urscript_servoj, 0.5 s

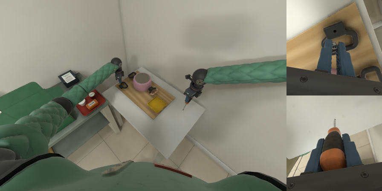R joints 94 54 -125 121 74 -62 -148, 609 -262 1003, 0 0 -100, 63 -78 0, 29. L joints 41 29 -47 71 -133 87 124, 875 280 844, -1 0 -100, 99 13 -1, 9. Torso joints 911. Base. Head 5 53. Camera 139 5 1661, 59 5 -81, 8 -100 0
servoj([1.6334, 0.9343, -2.1751, 2.1035, 1.2931, -1.0760, -2.5890]) # right
rq_move(188) # right
servoj([0.7174, 0.5021, -0.8245, 1.2329, -2.3277, 1.5191, 2.1631]) # left
rq_move(233) # left
set_torso([0.911])
set_base([0.000, 0.000, 0.0000])
set_head([0.0817, 0.9337])

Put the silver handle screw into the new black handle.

servoj([1.6338, 0.9348, -2.1751, 2.1049, 1.2924, -1.0764, -2.5881]) # right
rq_move(255) # right
servoj([0.7057, 0.4829, -0.8368, 1.1784, -2.3421, 1.4656, 2.1465]) # left
rq_move(255) # left
set_base([0.000, 0.000, -0.0001])
set_head([0.0805, 0.9324])
